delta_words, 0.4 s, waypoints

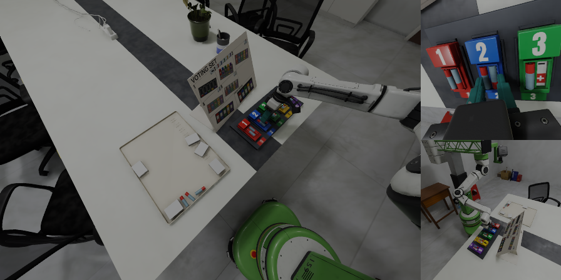R 277 593 397, -17 97 -17, 71 24 66, 24. Base. Head -42 65. Camera 657, 0 91 42, 100 0 0

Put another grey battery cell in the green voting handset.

R left 59 up 36 near 61 tipnear 1 ccw 12 B500500500 E500499
